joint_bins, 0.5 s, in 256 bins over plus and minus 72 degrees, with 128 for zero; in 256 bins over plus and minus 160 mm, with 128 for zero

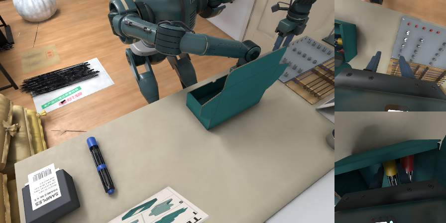R joints 104 -7 -112 75 -78 70 -13, 468 99 23, 14 0 -99, 99 2 14, 37. L joints 110 64 -93 105 -78 102 -138, 425 320 160, 0 0 -100, -1 100 0, 50. Torso joints 194. Base. Camera 819 -449 666, -53 29 -80, 50 87 -1

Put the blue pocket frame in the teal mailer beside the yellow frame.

143 135 140 133 138 143 128 87 128 128 128 128 128 128 128 117 128 128 128 128
